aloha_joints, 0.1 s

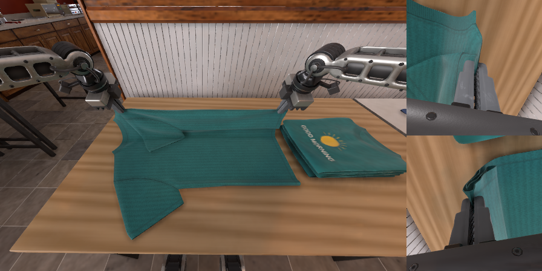R joints 105 51 -111 87 -93 65 -53, 570 -299 949, 36 0 -93, -93 0 -36, 3. L joints 104 53 -107 87 -93 67 -55, 567 316 952, 36 0 -93, 93 0 36, 4. Torso joints 379. Base. Head 0 45. Camera 121 0 1255, 71 0 -71, 0 -100 0
[1.811, 0.933, -1.874, 1.516, -1.629, 1.165, -0.968, 0.03, 1.839, 0.887, -1.931, 1.521, -1.616, 1.135, -0.920, 0.03, 0.379, 0.000, 0.000, 0.000, 0.001, 0.785]

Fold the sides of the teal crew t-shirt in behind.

[1.762, 0.888, -1.874, 1.436, -1.635, 1.117, -0.993, 0.00, 1.792, 0.851, -1.931, 1.455, -1.631, 1.082, -0.936, 0.00, 0.379, 0.000, 0.000, 0.000, 0.001, 0.786]
